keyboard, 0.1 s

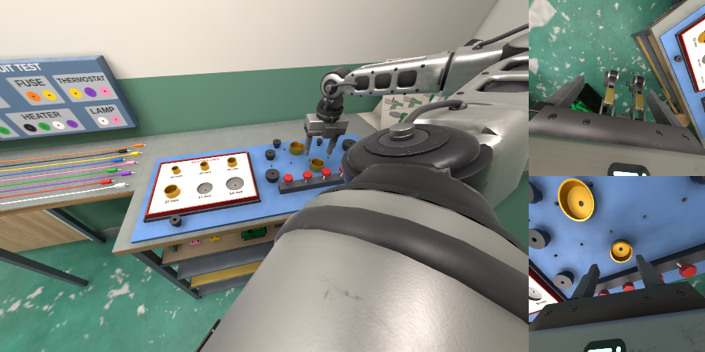R 178 360 466, 0 100 0, 100 0 6, 65. L -338 158 2, 0 100 0, 60 0 80, 110. Base. Head -53 46. Camera 1215, 0 72 70, 100 0 0

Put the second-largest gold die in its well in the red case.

R> d3 w1
